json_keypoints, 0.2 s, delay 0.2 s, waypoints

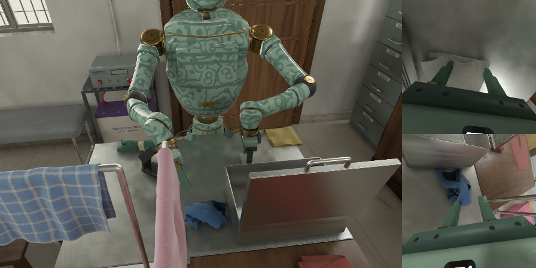R 726 -94 126, 57 41 -71, 78 0 62, 43. L 488 142 26, 2 1 -100, -100 -1 -2, 70. Base. Camera 1332 -43 769, -81 0 -59, 2 100 -3
{"right": {"points": [658.3, -142.9, 211.3, 701.8, -93.9, 106.0, 750.8, -93.7, 145.0]}, "left": {"points": [486.4, 140.9, 146.1, 443.1, 141.3, 25.5, 533.4, 141.9, 26.9]}, "base": [0.0, 0.0, 0.000]}

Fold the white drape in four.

{"right": {"points": [657.9, -143.1, 210.9, 701.4, -94.0, 105.7, 750.4, -93.8, 144.6]}, "left": {"points": [487.9, 139.8, 140.5, 443.4, 140.4, 20.3, 533.8, 141.5, 20.8]}, "base": [0.0, 0.2, 0.000]}
